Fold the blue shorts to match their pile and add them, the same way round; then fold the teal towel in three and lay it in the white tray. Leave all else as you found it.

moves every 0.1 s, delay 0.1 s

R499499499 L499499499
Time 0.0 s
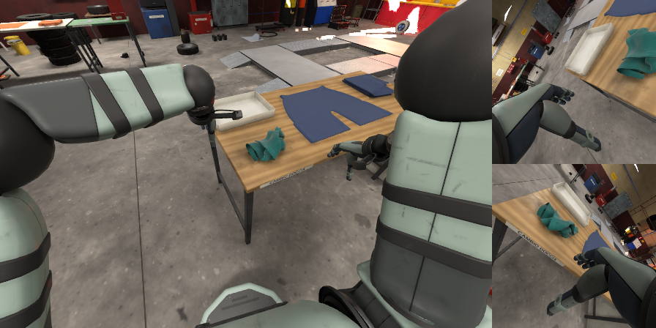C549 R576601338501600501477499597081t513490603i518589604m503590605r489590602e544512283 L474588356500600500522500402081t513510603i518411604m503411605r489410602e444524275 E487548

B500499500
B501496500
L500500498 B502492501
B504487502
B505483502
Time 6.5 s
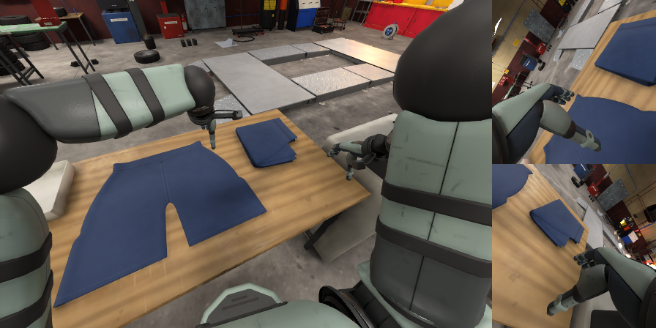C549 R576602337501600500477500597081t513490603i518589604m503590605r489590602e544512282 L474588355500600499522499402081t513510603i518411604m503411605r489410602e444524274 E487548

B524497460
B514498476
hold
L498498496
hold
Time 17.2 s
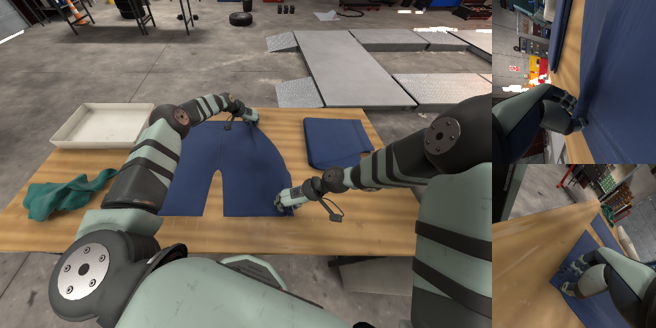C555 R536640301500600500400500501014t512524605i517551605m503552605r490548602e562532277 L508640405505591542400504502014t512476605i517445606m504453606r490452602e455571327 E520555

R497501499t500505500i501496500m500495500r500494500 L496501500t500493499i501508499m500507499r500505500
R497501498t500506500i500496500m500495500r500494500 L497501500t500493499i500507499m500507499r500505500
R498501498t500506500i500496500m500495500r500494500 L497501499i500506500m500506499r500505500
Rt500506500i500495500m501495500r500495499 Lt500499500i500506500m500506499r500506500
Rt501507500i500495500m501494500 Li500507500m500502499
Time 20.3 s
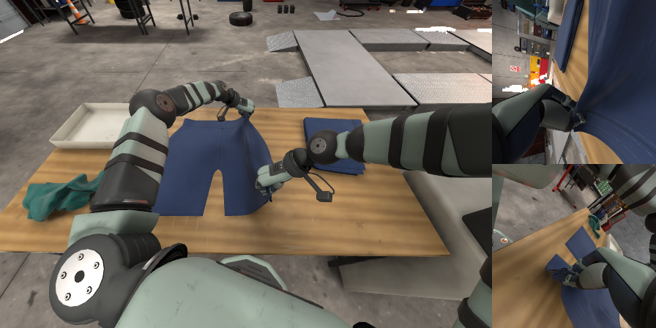C555 R514606301500600500400500501000t513532606i518544606m505544607r489539603e552511257 L503628405504590542400504503001t513471605i518457606m503459607r490462603e449560326 E520555

R476483500e503498497 L494491498
R481486499 L496493499
R486490499 L498495499
R490494499 L498496498
R495497499
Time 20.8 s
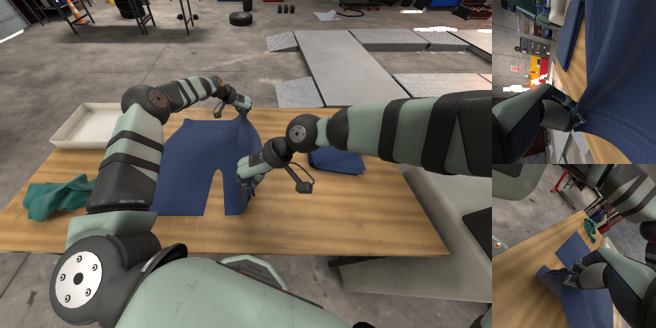C555 R503599302500600500400500501000t513532606i518544606m505544607r489539603e551510255 L500624405504590542400504503001t513471605i518457606m503459607r490462603e448557325 E520555

hold
hold
hold
hold
hold
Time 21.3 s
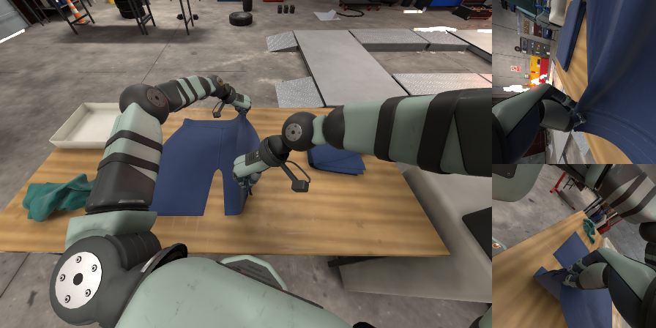C555 R502599302500600500400500501000t513532606i518544606m505544607r489539603e551510255 L500624405504590542400504503001t513471605i518457606m503459607r490462603e448557325 E520555

hold
B499501500
B497509500
R500499498 B493521500
B488534499
B484544499
B482551500
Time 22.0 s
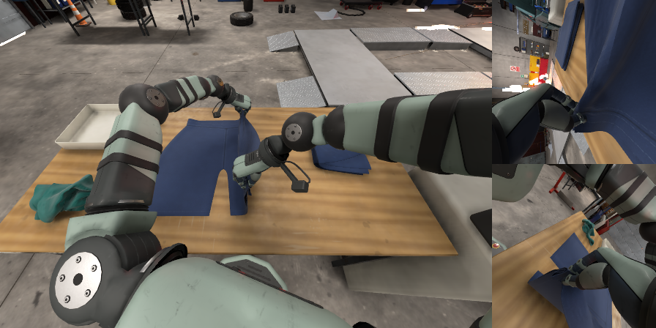C555 R501599302499600500400499501000t513532606i518544606m505544607r489539603e546510254 L499624405504590542400503503001t513471605i518457606m503459607r490462603e443557325 E520555

B481553500
B482552499
L503499499 B483549499
B486540500
B489530500
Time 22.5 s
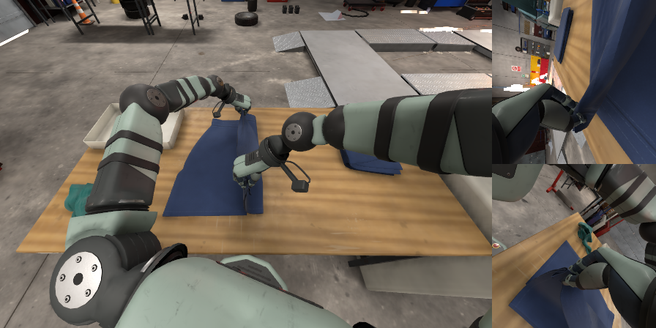C555 R503599302500600500400500501000t513532606i518544606m505544607r489539603e550510255 L500624405505590542400504503001t513471605i518457606m503459607r490462603e447557325 E520555

B493518500
hold
hold
hold
hold
